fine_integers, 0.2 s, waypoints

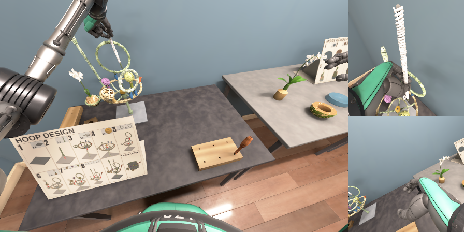R 408 -380 486, 29 79 -54, 94 -34 0, 53, tips 15 13 124, 24 81 125, 7 81 125, -10 40 66, -21 39 59. L 724 316 467, 58 -13 -81, -24 -97 -2, 0, tips 15 -39 124, 23 -51 124, 5 -58 125, -10 -43 56, -22 -42 51. Base. Head 3 45. Camera 110 4 637, 66 3 -75, 4 -100 0
40807,-38027,48561,-19282,-13534,-10635,5320,1473,1278,12427,2377,8060,12516,679,8137,12503,-954,3995,6577,-2111,3878,5913,72441,31621,46707,29120,-3643,9530,24,1538,-3927,12395,2339,-5109,12356,507,-5793,12519,-985,-4285,5612,-2204,-4185,5121,0,0,0,441,7841

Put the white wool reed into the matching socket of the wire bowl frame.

40772,-38059,48540,-19416,-13493,-10597,5397,1481,1193,12390,2376,8074,12517,676,8165,12509,-956,4001,6584,-2090,3871,5911,72622,33826,44616,29110,-2981,9563,0,1338,-6127,11395,2178,-4396,12057,507,-4393,11719,-1001,-4129,5674,-2112,-4051,5161,22,-22,-3,448,7819
